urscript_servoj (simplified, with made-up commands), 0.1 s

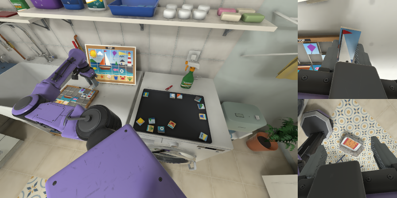R joints 151 -6 -92 82 77 -130 -37, 258 -561 464, 0 0 -100, 0 -100 0, 94. L joints 102 131 84 89 -60 -114 20, 139 728 82, 1 -1 -100, 42 -91 1, 37. Torso joints 750. Base. Head 50 52. Camera 98 58 608, 39 47 -79, 77 -64 0
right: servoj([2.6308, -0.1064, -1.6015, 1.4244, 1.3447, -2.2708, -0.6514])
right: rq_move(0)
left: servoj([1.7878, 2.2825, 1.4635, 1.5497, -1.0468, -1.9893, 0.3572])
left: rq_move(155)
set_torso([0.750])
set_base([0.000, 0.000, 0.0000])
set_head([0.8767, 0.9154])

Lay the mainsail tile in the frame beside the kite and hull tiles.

right: servoj([2.6298, -0.1070, -1.6022, 1.4260, 1.3441, -2.2690, -0.6533])
left: servoj([1.8438, 2.2922, 1.4520, 1.2774, -1.1265, -1.9576, 0.1929])
left: rq_move(182)
set_base([0.000, 0.000, 0.0004])
set_head([0.8746, 0.9152])
